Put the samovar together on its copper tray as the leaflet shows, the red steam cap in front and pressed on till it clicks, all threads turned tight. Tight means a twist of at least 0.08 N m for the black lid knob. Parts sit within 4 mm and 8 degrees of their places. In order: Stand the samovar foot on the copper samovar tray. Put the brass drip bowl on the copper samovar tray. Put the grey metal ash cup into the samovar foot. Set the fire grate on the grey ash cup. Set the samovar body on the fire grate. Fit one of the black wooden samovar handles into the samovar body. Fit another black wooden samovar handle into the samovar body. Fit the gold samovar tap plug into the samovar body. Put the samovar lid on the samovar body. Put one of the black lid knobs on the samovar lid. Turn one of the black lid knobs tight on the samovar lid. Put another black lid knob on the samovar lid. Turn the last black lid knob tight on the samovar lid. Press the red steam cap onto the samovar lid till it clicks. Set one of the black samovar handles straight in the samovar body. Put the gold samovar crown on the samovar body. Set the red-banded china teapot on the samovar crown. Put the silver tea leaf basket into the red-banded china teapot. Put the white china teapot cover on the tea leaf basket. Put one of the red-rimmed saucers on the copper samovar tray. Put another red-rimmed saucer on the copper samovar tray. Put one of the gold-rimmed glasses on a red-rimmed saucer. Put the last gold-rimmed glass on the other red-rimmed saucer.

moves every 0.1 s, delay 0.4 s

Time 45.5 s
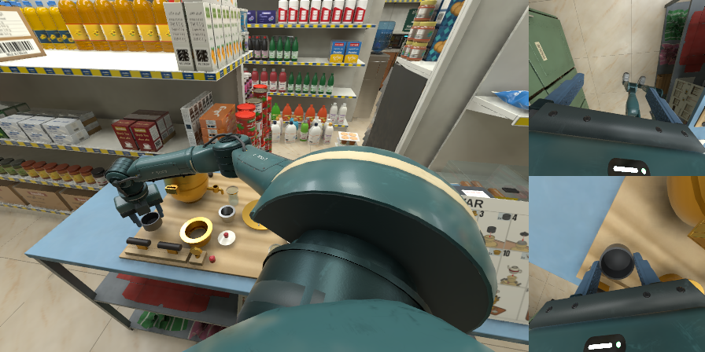C538 R406632360492599512582500558057e483562347 L363568195500600500546500589110e413506140 E437538

hold
B499500500
B492497500
B479493500
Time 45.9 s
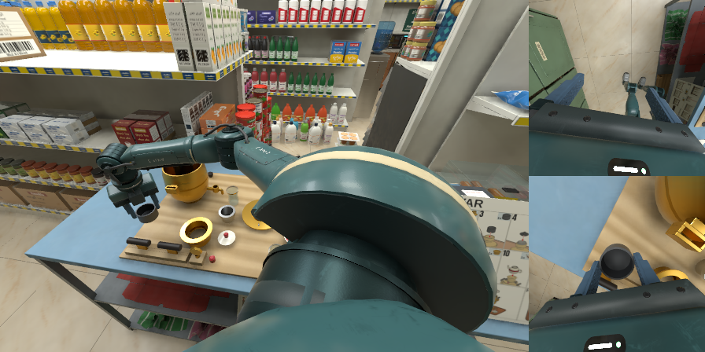C538 R406623360492599512582499558057e484558349 L363568195500600500546500589110e413506140 E437538

B464488500
B452485499
R502498500500500501500 B445482499
B444482500
B448483500
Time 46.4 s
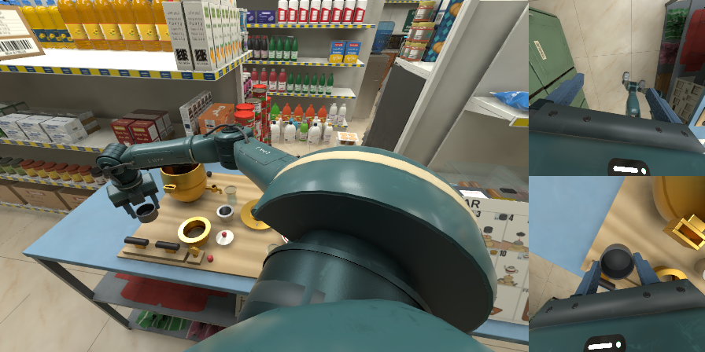C538 R407624360493599512582499558057e485558349 L364568195501600500546500589110e414506140 E437538

B455485500
B466489500
B480494500
hold
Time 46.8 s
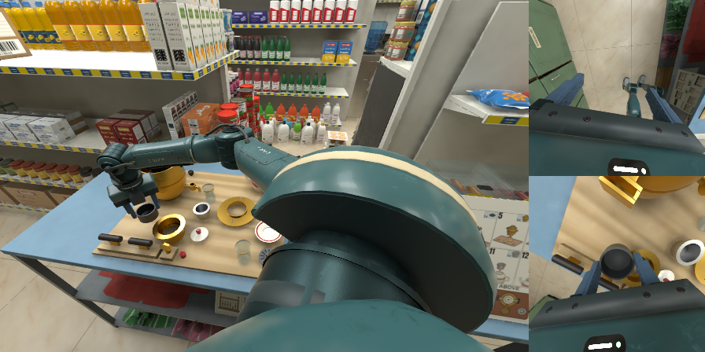C538 R406623360492599512582500558057e487558349 L363567195500600500546500589110e416506140 E437538

hold
hold
hold
hold
